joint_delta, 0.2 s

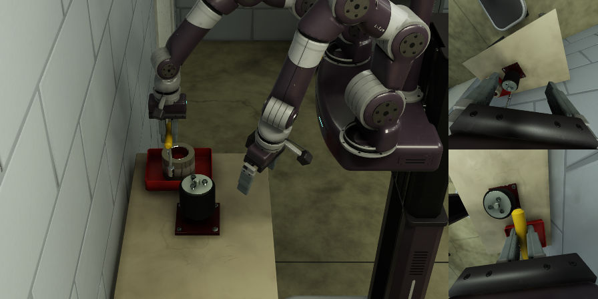R joints -18 59 -1 80 0 41 108, 533 -34 263, 0 0 -100, 100 1 0, 19. L joints 16 -13 53 120 50 19 -101, 310 202 327, 18 -22 -96, 61 79 -7, 94. Torso joints 909. Base. Camera 385 1449 1367, 0 -79 -61, -100 0 0

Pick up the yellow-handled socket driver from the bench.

R465435504555482518500481 L500500500499500500500500 B500500500
